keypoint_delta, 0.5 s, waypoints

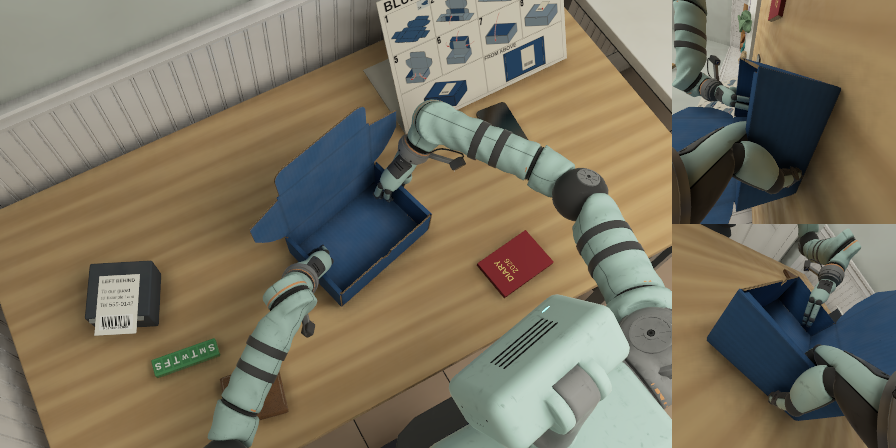R 93 1294 642, -1 100 6, -79 3 -61, 5, tips 13 31 104, 18 48 106, 3 49 105. L -78 1297 490, -34 86 38, -74 1 -67, 8, tips 15 -29 104, 17 -47 105, 4 -51 104. Base. Camera 1323, -2 91 41, 100 2 0

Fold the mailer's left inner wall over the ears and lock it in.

R500501501498500498506499504t502509497i500492497m500495498 L500515489502491521492490511t498493498i500503499m500499500 B500500500
